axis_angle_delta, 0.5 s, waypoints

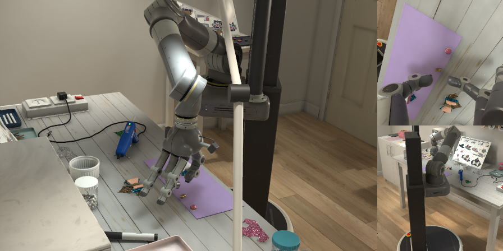R 154 640 800, 2 2 -100, 55 83 3, 30, tips 0 -28 158, 30 124 157, 0 25 160, -30 125 157. Base. Camera 74 1805 1478, 5 -92 -39, -100 -8 4

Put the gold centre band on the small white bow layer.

position: -0.1 0.0 -2.3; rotation: 0.03 0.04 1.00 0.9; gripper: 2.9; thumb: 0.0 0.0 0.0; index: 0.0 0.0 0.0; middle: 0.0 0.0 0.0; ring: 0.0 0.0 0.0
